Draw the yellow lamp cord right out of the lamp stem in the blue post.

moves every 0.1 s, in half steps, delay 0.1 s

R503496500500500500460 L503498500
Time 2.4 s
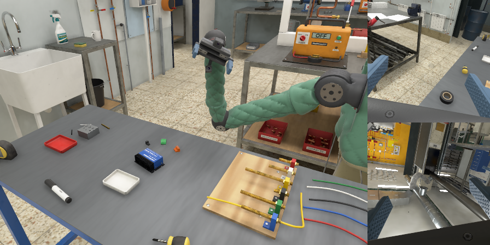C530 R520558445487509401590543492110e549666548 L602561282401517498500510600110e727654296

R505506486504500502460
R509520465511502507460
R513532442520502512460
R515544425527502515462
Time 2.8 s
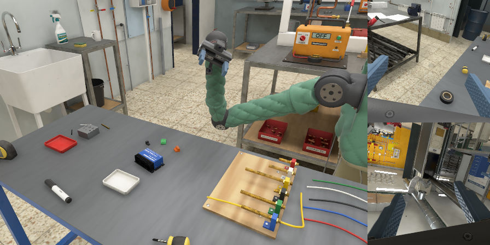C530 R521561439485515402588546494060e548664549 L602561282401517498500510600110e727654296

R516550419528502516500
R517552418528500516500
R518554415531500517500 L504496502
R517552418532500515500
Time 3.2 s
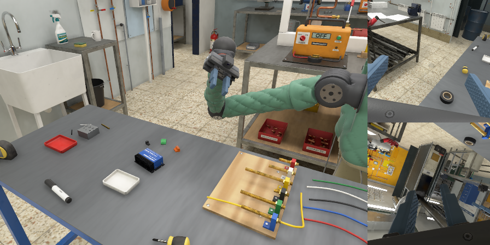C530 R524573421482533408582557505033e544651554 L602561282401517498500510600110e727654296

R518550425531498514500
R517546434528496513500
R515542438525496513500
R513536449523496510500
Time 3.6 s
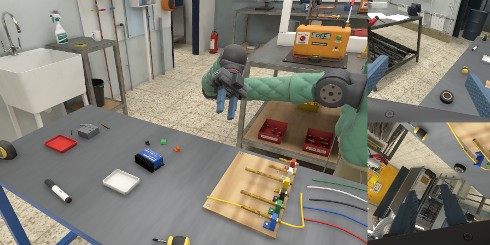C530 R527585405479551417575563520033e536624558 L602561282401517498500510600110e728654296

R511532456522496508500
R509532460522496508500
R511534459523496510500e496320472
R511536453526494510500e495322448
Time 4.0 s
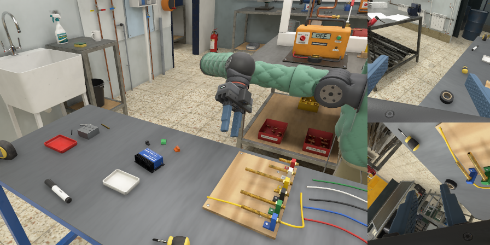C530 R529593394477563426570564533033e533591558 L602561282401517498500510600110e728654296

R515540450527492509500e495338428
R512542450529492508500
R510544454530490509500
R509542460530490509500
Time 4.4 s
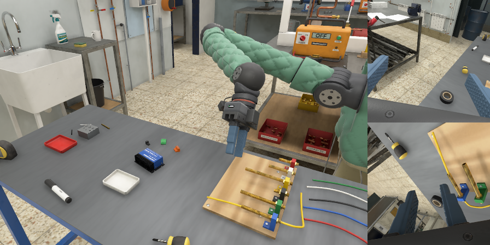C530 R531604382476578442562558552033e533549539 L602561282401517498500510600110e727654296

R509540465532490508500
R507540469533488507500
R503538475532488505500
R501538479532488505500
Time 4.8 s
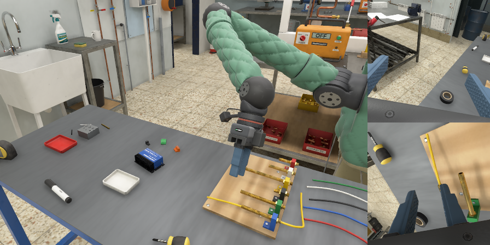C530 R531614375476589461554546570033e534531518 L602561282401517498500510600110e727654296

R500532487529488505500
R501524494524490502500
R499514498516494500500
hold
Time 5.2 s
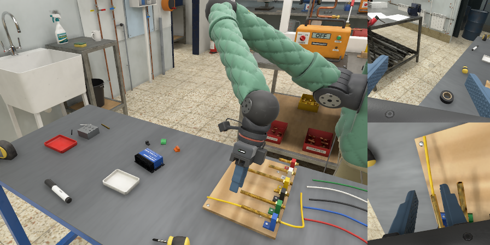C530 R531620372476594475548534581033e535525507 L602561282401517498500510600110e727654296

R501496502501500502500
R504496502
hold
R502506499
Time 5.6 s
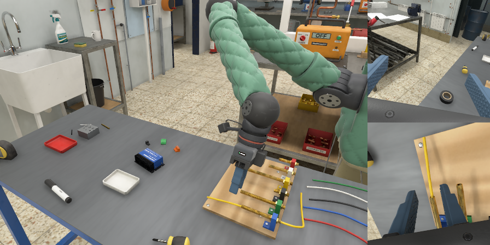C530 R531621373476594476547533582033e535524504 L602561282401517498500510600110e727654296

R496522495
R494536492
R493540491
R494536492e484518464
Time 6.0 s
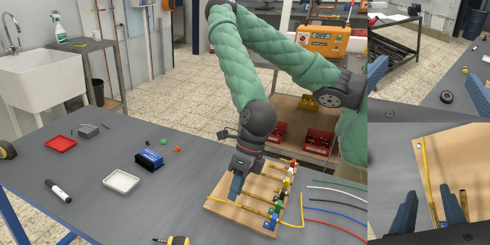C530 R529628371476594476547533582033e534526500 L602561282401517498500510600110e727654296

R498524494e487516470
R500512497500500500500
R502502499
hold
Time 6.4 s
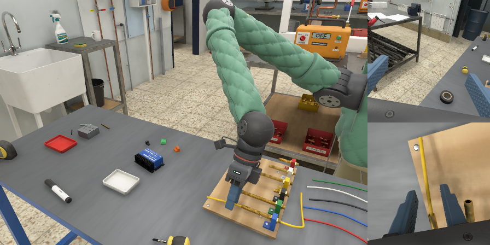C530 R528633370476594476547533582033e532527498 L602561282401517498500510600110e727654296

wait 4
R504494502
hold
R504494502
hold
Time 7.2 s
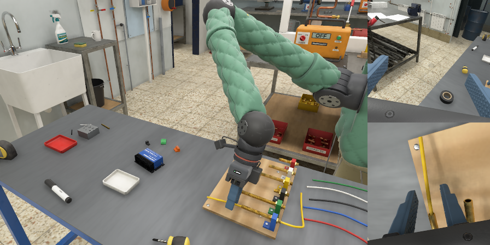C530 R529632370476594476547533582033e532527498 L602561282401517498500510600110e727654296

hold
R503496500500500500468
hold
hold
hold
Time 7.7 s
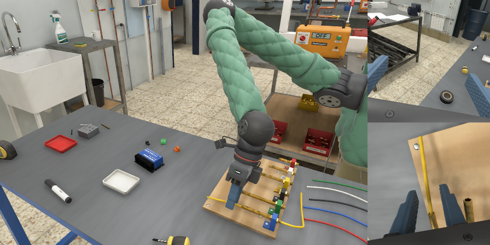C530 R529632370476594476547533582009e533527498 L602561282401517498500510600110e727654296

hold
hold
R501498502
R491498507
R478496514
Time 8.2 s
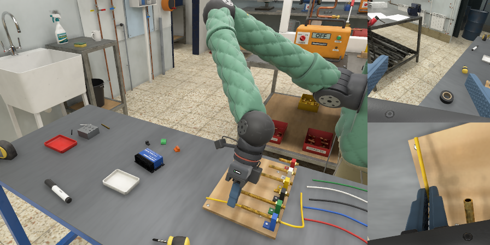C530 R528632370476594476547533582004e532528499 L602561282401517498500510600110e727654296

R464494523
R453494527
R447494529
R444492529501500502500
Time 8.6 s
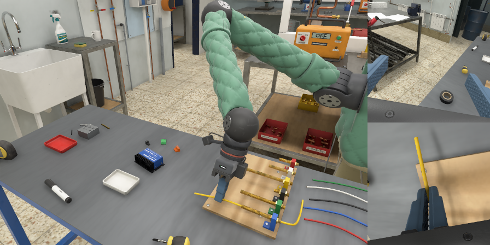C530 R519632375476594476547533582004e531531505 L602561282401517498500510600110e727654296

R438488528502498503500
R437488526502496503500e490526516
R431488529504494505500
R424486529503492508500
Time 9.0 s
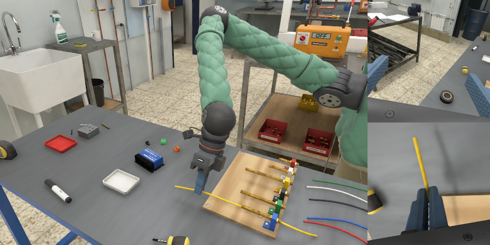C530 R505630381476594477545532583004e530536513 L602561282401517498500510600110e728654296

R416482525505490509500
R413482522506488508500
R410482517507486509500
R406484510506486511500
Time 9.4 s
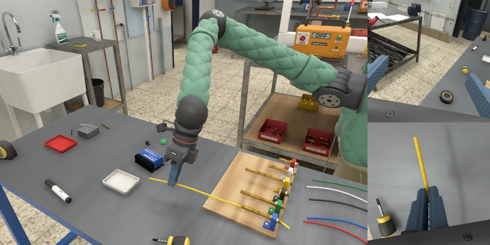C530 R485627386473594478536531588004e529539517 L602561282401517498500510600110e728654296

R404484501506486511500e486510463
R408488493507486509500e485510451
R410492482506486511500
R415500472506486511500
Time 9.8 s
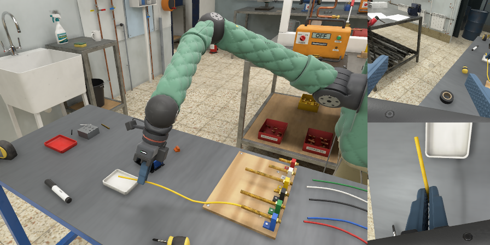C530 R461626385468593480522528593004e527542510 L602561282401517498500510600110e728654296

R429508467505490509500
R442516462503492508500
R460526465502494506500
R471532469501496504500
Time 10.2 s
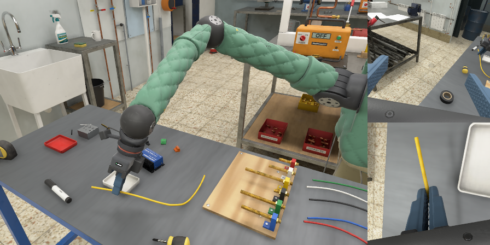C530 R448629378465592481515526596004e525542499 L602561282401517498500510600110e728654296

R485530481
R498524491
R502512499
R503500500
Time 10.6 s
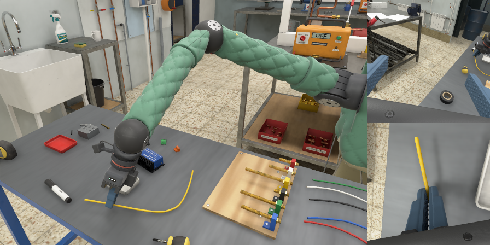C530 R445636374464591481513525596004e523545492 L602561282401517498500510600110e728654296

hold
hold
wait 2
R503496500500500500524
hold
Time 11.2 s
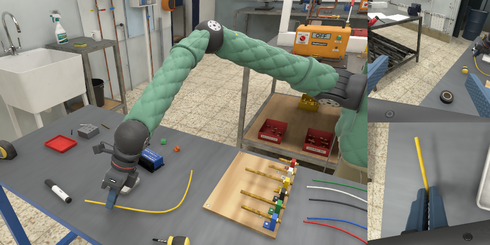C530 R445636374464591481513526596004e523545491 L602561282401517498500510600110e728654296

hold
hold
R504494502
R505480503
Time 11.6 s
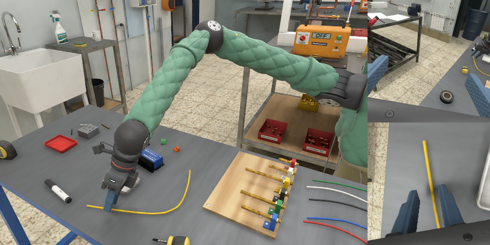C530 R445636374464591481513526596028e523545491 L602561282401517498500510600110e728654296

R509460505e499502496
R515434506
R519414511
R520402510
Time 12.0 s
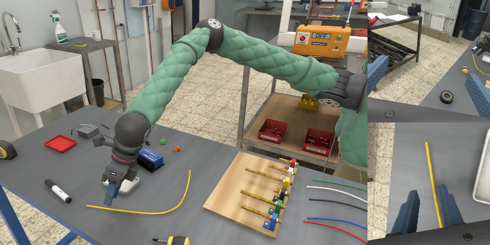C530 R446627375464591480514526596028e525541496 L602561282401517498500510600110e728654296

R520402510
R517414509
R513432507
R508462504e499500488
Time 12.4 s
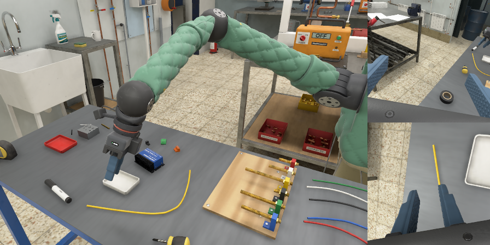C530 R450607377464591480513526596028e528535500 L602561282401517498500510600110e728654296

R504484502
hold
hold
R506494501
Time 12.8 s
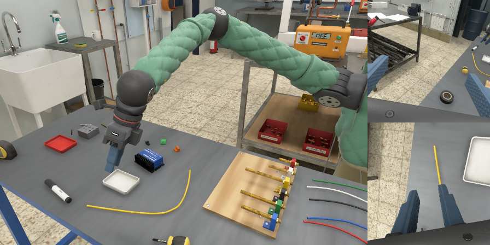C530 R450605377464591481514526596028e528535501 L602561282401517498500510600110e728654296

hold
hold
R506494501
hold
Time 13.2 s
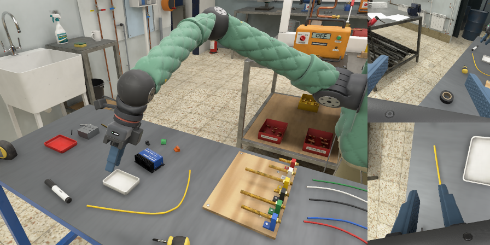C530 R451604377464591481514526596028e528535501 L602561282401517498500510600110e728654296

hold
hold
hold
hold
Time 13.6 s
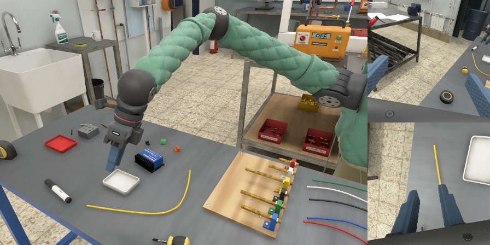C530 R451604377464591481513526596028e528535501 L602561282401517498500510600110e728654296

hold
hold
hold
hold
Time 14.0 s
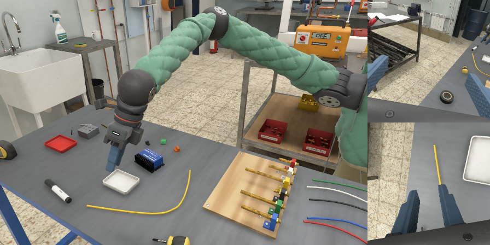C530 R451604377464591481513526596028e528535501 L602561282401517498500510600110e728654296

done
